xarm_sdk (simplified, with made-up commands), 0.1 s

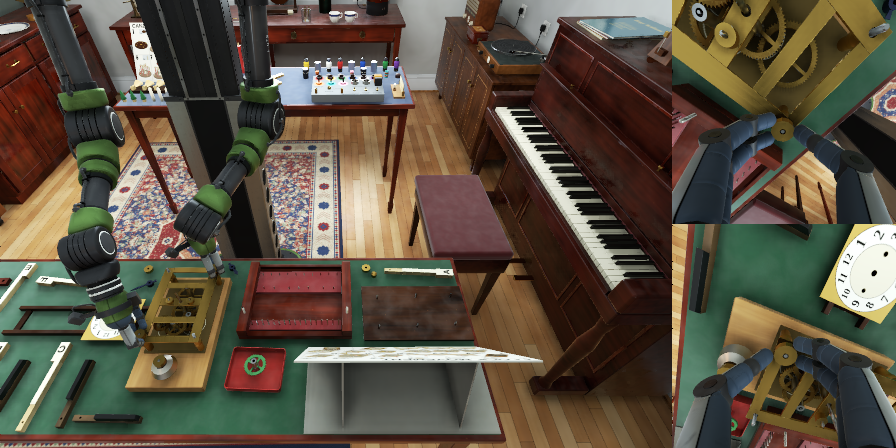R 582 -56 907, 0 0 -100, -89 -45 0, 23, tips 0 -21 145, 12 19 146, -12 20 146. L 391 69 907, 0 0 -100, -82 -58 0, 19, tips 0 19 145, 12 -17 146, -12 -17 146. Base. Camera 980 401 1655, -71 0 -71, 1 100 -1
right.set_servo_cartesian([582.4, -55.6, 907.1, -180.0, -0.2, -63.1])
right.set_gripper_position(154)
right.move_thumb(0.0, -20.9, 145.2)
right.move_index(11.5, 18.6, 145.9)
right.move_middle(-11.5, 19.5, 146.3)
left.set_servo_cartesian([390.6, 69.2, 906.9, -180.0, 0.0, -54.9])
left.set_gripper_position(129)
left.move_thumb(0.0, 19.0, 144.5)
left.move_index(11.5, -17.0, 146.2)
left.move_middle(-11.5, -17.4, 145.7)
base.move(0.0, 0.0, 0.0)

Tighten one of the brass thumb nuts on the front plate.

right.set_servo_cartesian([581.5, -54.6, 907.4, -180.0, -0.1, -49.0])
right.set_gripper_position(166)
right.move_thumb(0.0, -21.3, 145.3)
right.move_index(11.5, 19.8, 145.9)
right.move_middle(-11.5, 20.2, 146.3)
left.set_servo_cartesian([390.9, 68.9, 907.2, -180.0, 0.1, -41.0])
left.set_gripper_position(124)
left.move_thumb(0.0, 18.4, 144.5)
left.move_index(11.5, -16.3, 146.7)
left.move_middle(-11.5, -17.3, 145.5)
base.move(0.0, 0.1, 0.0)
